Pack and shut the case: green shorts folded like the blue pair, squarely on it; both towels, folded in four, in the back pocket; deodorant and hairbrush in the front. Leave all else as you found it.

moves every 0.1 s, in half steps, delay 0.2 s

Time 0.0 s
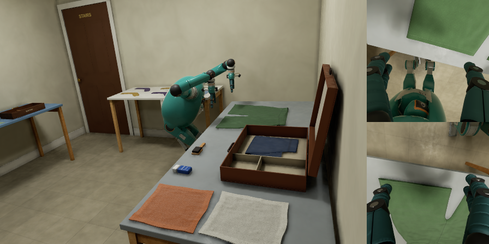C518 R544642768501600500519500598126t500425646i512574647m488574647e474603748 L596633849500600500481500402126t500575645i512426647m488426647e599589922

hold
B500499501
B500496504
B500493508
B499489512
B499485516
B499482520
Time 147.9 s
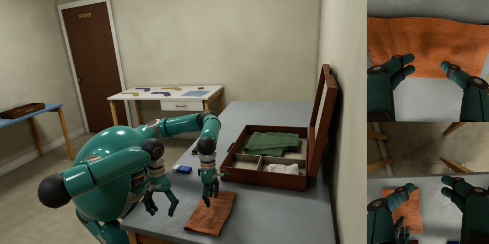C518 R465645444500600500408500540047t500467645i512531647m488532647e399597412 L510663481500600500460500408046t500532645i512469647m488469646e518605555

L500520500
L500520500
L500514500
L500510500
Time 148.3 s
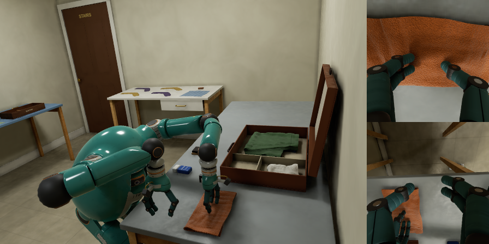C518 R465645444500600500408500540047t500467645i512531647m488532647e399597412 L510669481500600500460500408046t500532645i512469647m488469646e519608555

L500510500
L500512500
Lt500501500
hold
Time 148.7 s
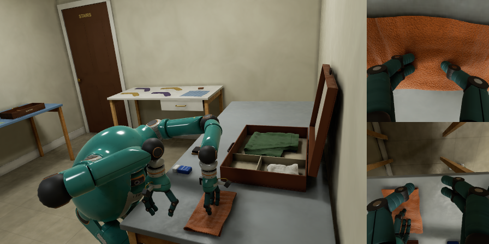C518 R465645444500600500408500540047t500467645i512531647m488532647e399597412 L510671481500600500460500408046t500532645i512469647m488469646e519609555

hold
Lt500496501i500505500m500504501
Lt500496500
Lt500495500m500504500
Lt500495500i500505500m500505500
Lt500495500i500505500m500505500
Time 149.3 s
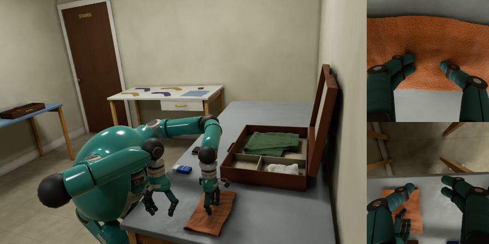C518 R465645444500600500408500540047t500467645i512531647m488532647e399597412 L510672481500600500460500408043t500530646i512471647m488470647e519609555

Lt500495500i500505500m500505500
Lt500495500i500505500m500505500
Lt500495500i500505500m500505500
L500510500t500495500i500505500
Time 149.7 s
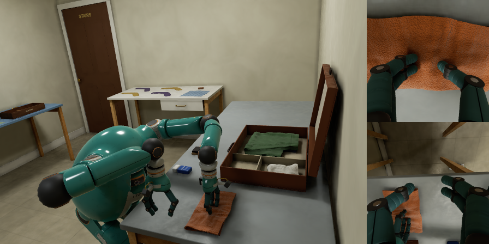C518 R465645444500600500408500540047t500467645i512531647m488532647e399597412 L510672481500600500460500408034t500525646i512475647m488474646e519609555

Lt500495500i500505500m500504500
Lt500494500i500505500m500504500
Lt500494500i500505500m500504500
Lt500494500i500505500m500504501
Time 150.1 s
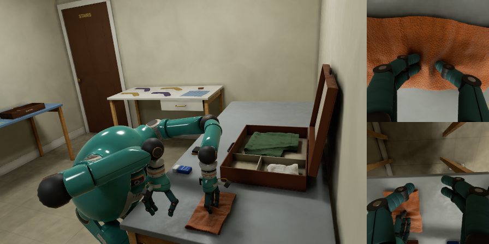C518 R465645444500600500408500540047t500467645i512531647m488532647e399597412 L510672481500600500460500408026t500521646i512478647m488478646e519610555

Lt500494500i500506500m500504501
Lt500494499m500505500
Lt500499500i500506500m500506500
Li500507499
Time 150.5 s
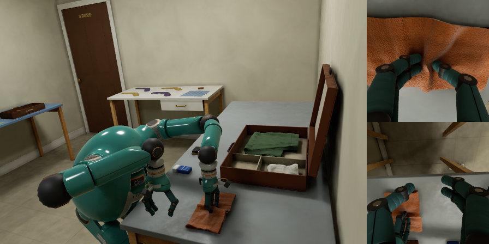C518 R465645444500600500408500540047t500467645i512531647m488532647e399597412 L510671481500600499460500408018t500516646i512481647m488481647e519609555

Li500502499m500506500
Lm500506499
Lt500499499m500504499
Lt500486494i500512496m500510496
Lt500474487i500521492m500520491
Lt500467480i500528487m500526487
